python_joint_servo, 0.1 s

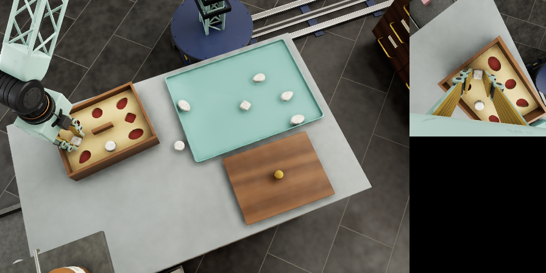R joints 48 62 58 0 60 -98, 720 -757 67, 0 0 -100, -76 64 0, 36. Torso joints 155. Camera 1200 -471 1083, -31 10 -94, 35 94 -2
arm.servo_j([0.832, 1.076, 1.019, -0.001, 1.042, -1.702])
arm.gripper.move(0.036)
torso.move(0.155)

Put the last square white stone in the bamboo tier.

arm.servo_j([0.831, 1.071, 1.021, -0.001, 1.044, -1.702])
arm.gripper.move(0.045)
